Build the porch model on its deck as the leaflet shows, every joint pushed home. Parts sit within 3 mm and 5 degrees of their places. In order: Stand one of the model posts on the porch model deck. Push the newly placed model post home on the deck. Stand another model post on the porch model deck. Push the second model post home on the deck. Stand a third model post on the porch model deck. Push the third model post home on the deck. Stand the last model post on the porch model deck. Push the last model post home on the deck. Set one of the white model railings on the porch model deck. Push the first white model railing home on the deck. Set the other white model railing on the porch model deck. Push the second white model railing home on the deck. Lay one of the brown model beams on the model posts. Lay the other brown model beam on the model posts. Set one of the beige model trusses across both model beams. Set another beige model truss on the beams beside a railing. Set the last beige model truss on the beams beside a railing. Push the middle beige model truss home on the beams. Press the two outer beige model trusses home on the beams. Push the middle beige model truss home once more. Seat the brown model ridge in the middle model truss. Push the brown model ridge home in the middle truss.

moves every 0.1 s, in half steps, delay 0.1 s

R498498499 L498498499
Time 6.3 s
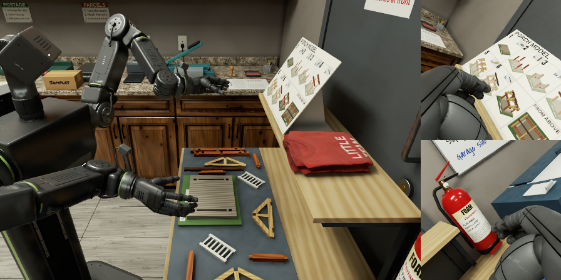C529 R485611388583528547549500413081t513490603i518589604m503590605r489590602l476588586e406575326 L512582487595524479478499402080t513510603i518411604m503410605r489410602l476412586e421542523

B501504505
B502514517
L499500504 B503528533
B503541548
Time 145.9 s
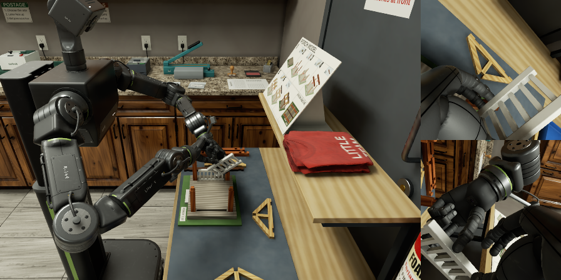C529 R506633458585547522489474596028t513519605i520560605m505559605r492534556l482533550e426622369 L511647465514522404434429474055t513496606i517427605m501428605r492466555l482467550e457618569

R528512508498498498500
R530514508
R528512508
R522510508
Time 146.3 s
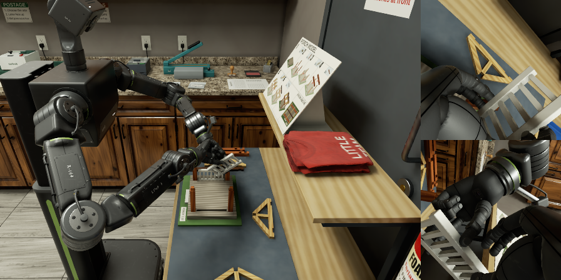C529 R510635460585547523488475596028t513519605i520560605m505559605r492534556l482533550e429622370 L511647465514522404434429474055t513496606i517427605m501428605r492466555l482467550e457618569

R514508506
R508504504
hold
hold
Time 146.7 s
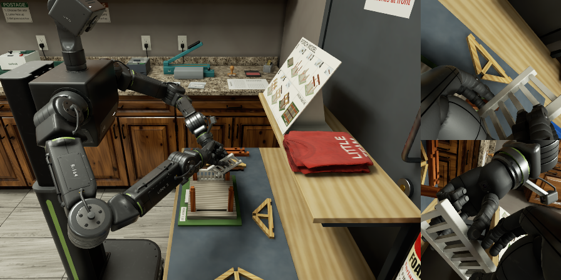C529 R513637460586547523488475596028t513519605i520560605m505559605r492534556l482533550e431622372 L511647465514522404434429474055t513496606i517427605m501428605r492466555l482467550e457618569

hold
Rt501507500i498494500m498494500
Rt501513500i498493501m498492501
Ri499493500m498491500
Ri499493500m500493500
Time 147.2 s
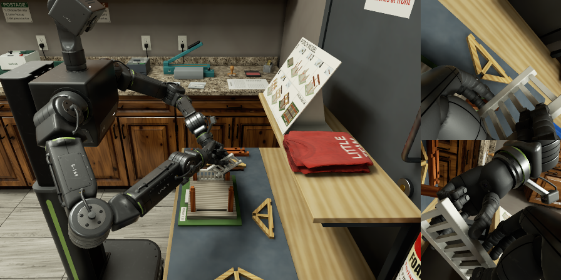C529 R514637461586547523488475596015t514527605i518554606m504554606r492534556l482533550e432623372 L511647465514522404434429474055t513496606i517427605m501428605r492466555l482467550e457618569

Ri499492499m500496499
Rt500503499m500495498
Rt499505498i500492498m500494497
Rt499507497i500490497m500493497
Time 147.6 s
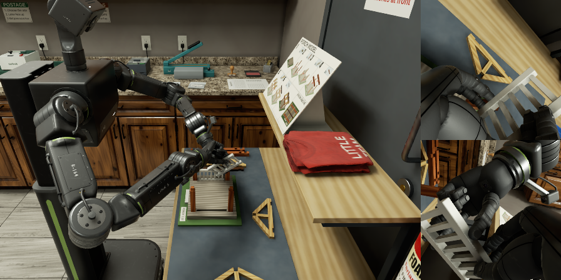C529 R513637461585547523488475596007t514529605i517549606m503549605r492534556l482533550e432623372 L511647465514522404434429474055t513496606i517427605m501428605r492466555l482467550e457618569

Rt499509497i500490497m500493497
Rt499512496
Rt499516495m501496498
hold
